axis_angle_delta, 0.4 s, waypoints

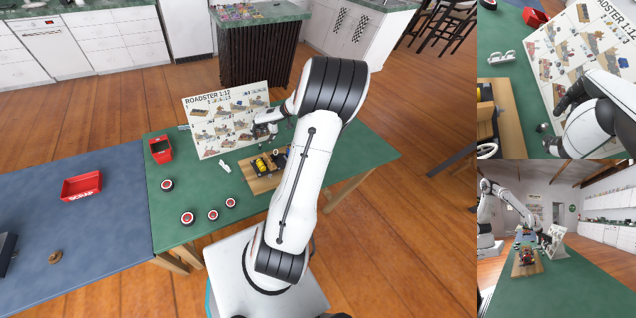R 555 -238 71, 0 0 -100, 73 68 0, 24, tips 21 35 176, 21 98 178, 9 62 105, -14 57 94, -30 55 84. Base. Camera 10 125 733, 56 -24 -79, -39 -92 0

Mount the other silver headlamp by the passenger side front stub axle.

position: 0.0 0.7 -1.2; rotation: -0.02 0.07 1.00 9.8; gripper: 2.5; thumb: 0.0 0.0 0.0; index: 0.0 0.0 0.0; middle: 0.0 0.0 0.0; ring: 0.0 0.0 0.0; little: 0.0 0.0 0.0
